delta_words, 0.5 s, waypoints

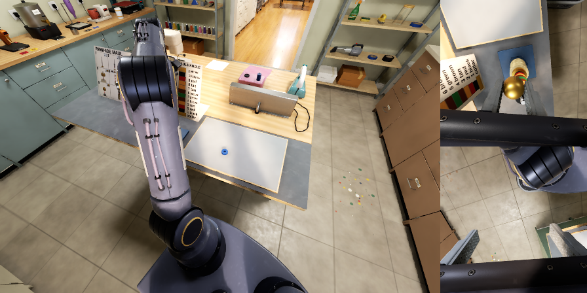R 348 303 -66, 0 100 0, -82 0 57, 110. L -214 390 583, 0 100 0, -62 0 -78, 31. Camera 653, 0 78 62, 100 0 0

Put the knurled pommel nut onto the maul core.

R right 0 L left 42 up 1 away 6 ccw 8 close 31
